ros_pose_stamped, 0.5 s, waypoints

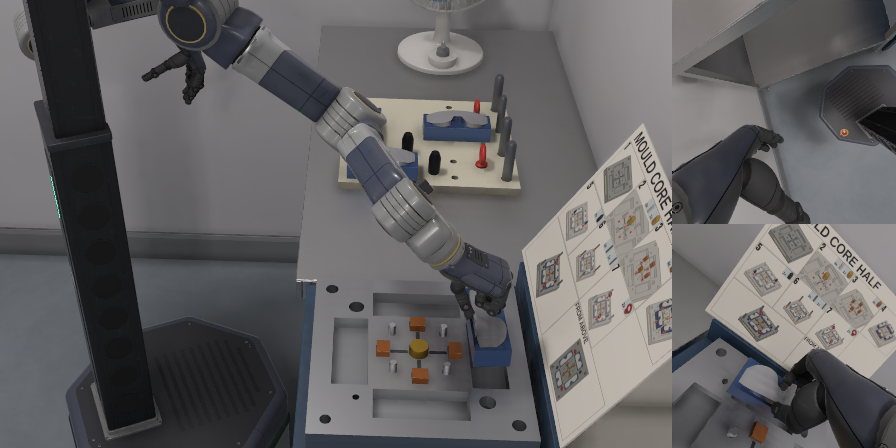R 361 -676 127, 7 -3 -100, 91 -41 8, 9, tips 14 29 124, 16 60 125, 7 45 63, -10 42 56, -22 42 51. L 116 256 63, -67 14 -73, -75 -9 66, 96, tips 15 12 123, 21 -106 124, 4 -106 125, -13 -107 122, -28 -104 102. Base. Camera -243 -1524 1087, 31 72 -62, 92 -39 1
right_pose: {position: {x: 0.3608, y: -0.6762, z: 0.1271}, orientation: {x: 0.840, y: 0.541, z: 0.023, w: 0.032}}
right_gripper: {position: 0.0085}
right_thumb: {thumb_x: 0.0145, thumb_y: 0.0287, thumb_z: 0.1238}
right_index: {index_x: 0.0156, index_y: 0.0597, index_z: 0.1255}
right_middle: {middle_x: 0.0067, middle_y: 0.0448, middle_z: 0.0631}
right_ring: {ring_x: -0.0103, ring_y: 0.0420, ring_z: 0.0560}
right_little: {little_x: -0.0218, little_y: 0.0416, little_z: 0.0507}
left_pose: {position: {x: 0.1164, y: 0.2559, z: 0.0633}, orientation: {x: 0.671, y: -0.645, z: -0.310, w: 0.195}}
left_gripper: {position: 0.0960}
left_thumb: {thumb_x: 0.0151, thumb_y: 0.0120, thumb_z: 0.1231}
left_index: {index_x: 0.0211, index_y: -0.1057, index_z: 0.1242}
left_middle: {middle_x: 0.0040, middle_y: -0.1062, middle_z: 0.1253}
left_ring: {ring_x: -0.0125, ring_y: -0.1069, ring_z: 0.1215}
left_little: {little_x: -0.0281, little_y: -0.1044, little_z: 0.1022}
base: {forward: 0.0000, left: 0.0000, turn_left: 0.000}

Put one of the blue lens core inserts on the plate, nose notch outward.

right_pose: {position: {x: 0.3562, y: -0.6937, z: 0.1171}, orientation: {x: 0.842, y: 0.538, z: 0.024, w: 0.037}}
right_gripper: {position: 0.0000}
right_thumb: {thumb_x: 0.0199, thumb_y: 0.0672, thumb_z: 0.1059}
right_index: {index_x: 0.0245, index_y: 0.0209, index_z: 0.1025}
right_middle: {middle_x: 0.0066, middle_y: 0.0449, middle_z: 0.0631}
right_ring: {ring_x: -0.0105, ring_y: 0.0421, ring_z: 0.0558}
right_little: {little_x: -0.0214, little_y: 0.0417, little_z: 0.0506}
left_pose: {position: {x: 0.1163, y: 0.2565, z: 0.0632}, orientation: {x: 0.671, y: -0.645, z: -0.309, w: 0.195}}
base: {forward: 0.0001, left: 0.0000, turn_left: 0.000}
